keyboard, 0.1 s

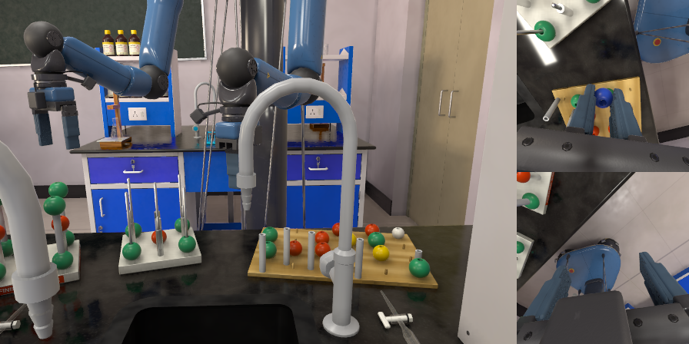R -463 133 846, 0 100 0, -86 0 50, 94. L -40 198 731, 1 100 0, 48 0 88, 23. Base. Camera 1135, 0 24 97, 100 1 0

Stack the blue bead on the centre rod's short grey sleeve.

L> a23 r6 s5 x4
